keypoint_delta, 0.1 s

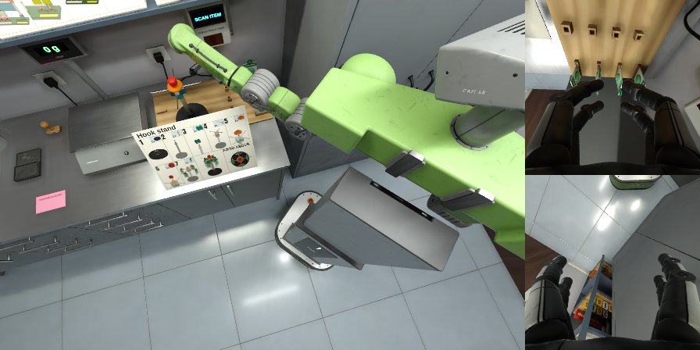R 830 890 514, 0 100 0, -81 0 58, 126, tips 18 -74 147, 18 74 147, -18 74 147, -18 -74 147. L -168 824 716, 43 88 21, -36 -5 93, 25, tips 18 21 147, 18 -20 147, -18 -21 147, -18 21 146. Base. Camera 1032, -2 95 31, 100 2 0

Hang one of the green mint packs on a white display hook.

R500500500 L505539526528490497524487486t500501500i500500500m500500500 B500500500
